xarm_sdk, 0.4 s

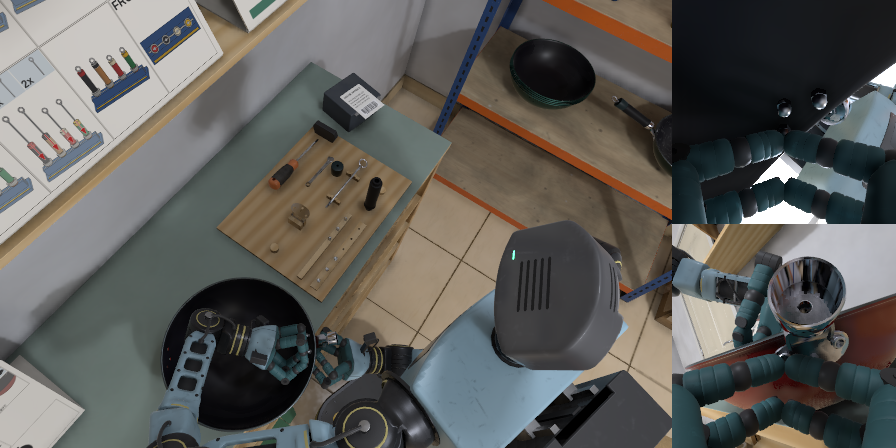R 262 192 62, 53 79 32, 84 -44 -32, 0, tips 19 -7 109, 19 8 109, -19 5 110, -19 -7 114. L 251 192 92, -72 -67 -21, 32 -58 75, 0, tips 19 7 108, 19 -7 109, -19 -6 109, -19 6 108. Base. Camera 105 348 1090, 32 -34 -88, -60 -80 9
right.set_servo_cartesian([262.0, 192.2, 61.9, -44.9, -63.3, -75.9])
right.set_gripper_position(0)
right.move_thumb(18.6, -7.0, 108.9)
right.move_index(18.6, 8.3, 108.7)
right.move_middle(-18.6, 5.5, 110.1)
right.move_ring(-18.6, -7.1, 113.8)
left.set_servo_cartesian([250.9, 191.8, 92.4, 105.4, 39.0, -37.3])
left.set_gripper_position(0)
left.move_thumb(18.6, 6.7, 108.5)
left.move_index(18.6, -7.4, 108.6)
left.move_middle(-18.6, -5.9, 108.7)
left.move_ring(-18.6, 6.4, 108.4)
base.move(0.0, 0.0, 0.0)

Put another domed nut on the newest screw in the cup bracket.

right.set_servo_cartesian([262.0, 193.0, 62.3, -45.0, -63.4, -75.7])
right.move_thumb(18.6, -4.0, 107.5)
right.move_index(18.6, 4.3, 106.6)
right.move_middle(-18.6, 2.0, 108.8)
right.move_ring(-18.6, -5.2, 115.9)
left.set_servo_cartesian([253.1, 198.6, 73.3, 121.5, -16.1, -60.4])
left.move_thumb(18.6, 3.9, 106.4)
left.move_index(18.6, -2.3, 105.2)
left.move_middle(-18.6, -3.1, 106.7)
left.move_ring(-18.6, 3.7, 106.3)
base.move(0.0, -0.1, 0.0)
